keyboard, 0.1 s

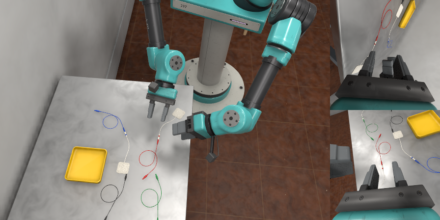R -29 854 521, -24 58 -78, -96 -4 27, 36. L 50 851 459, -85 53 7, -53 -84 -14, 46. Camera 940, 0 84 54, 100 0 0

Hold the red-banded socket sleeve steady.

R> f6 s6 k1 L> a3 f4 i1 e2
